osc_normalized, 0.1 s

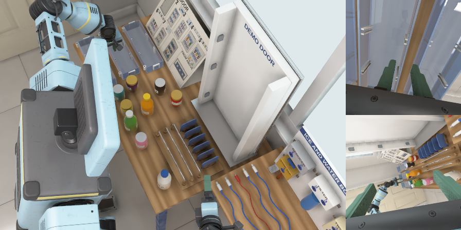R 474 -191 423, 19 87 -46, 6 -48 -88, 110. L 214 656 81, -2 7 -100, -96 -29 0, 30. Base. Camera 253 -499 1712, 11 42 -90, 98 -18 4

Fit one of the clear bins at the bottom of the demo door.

[0.000, 0.000, 0.000, 0.000, 0.000, 0.000, -1.00, 0.001, 0.005, -0.029, 0.000, 0.000, 0.000, 0.45, 0.000, 0.000, 0.000]
